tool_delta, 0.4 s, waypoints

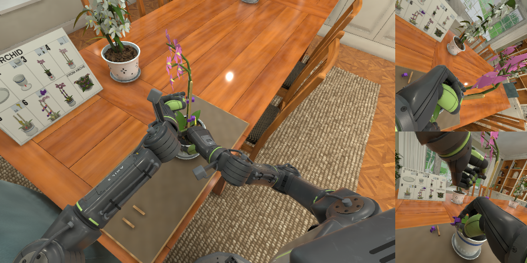R -16 603 404, -58 76 29, -25 -51 83, 0, tips 14 38 123, 17 58 125, 7 45 63, -10 43 56, -22 42 51. L -13 471 487, 61 17 77, 77 -35 -53, 0, tips 21 -44 80, 18 -48 125, 6 -44 74, -10 -40 66, -22 -38 60. Base. Camera 1573, 6 80 60, 100 -7 0

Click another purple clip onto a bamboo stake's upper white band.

R446530425505525531500t506521491i503479490m500500499r500501500l501500500 L500500500t500500500i499501500m500500500r500500500l500500501 B500500500
